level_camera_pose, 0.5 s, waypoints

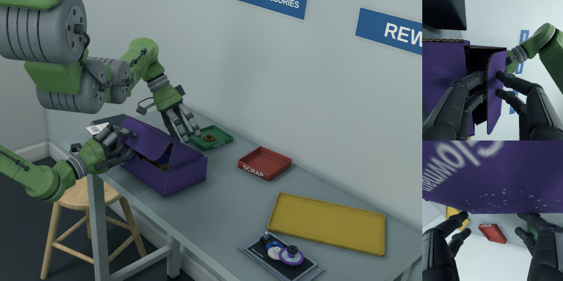R -35 677 1245, 50 82 -28, -28 46 84, 87, tips 18 -51 146, 18 52 146, -18 51 146, -18 -51 147. L -183 658 1184, 73 -19 66, -13 -98 -13, 0, tips 18 11 142, 18 -4 142, -18 -5 142, -18 13 142. Base. Camera 1581, 2 48 87, 100 -5 0
R491669561550582472472546584087t500500500i500500500m500500500r500500500 L454664546573481566487402487000t500500500i500500500m500500500r500500500 B500500500

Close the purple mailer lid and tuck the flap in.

R490671559551581470470549582072i500492501 L455665547573482566487402488000t500491496i500514493m500515492r500480490
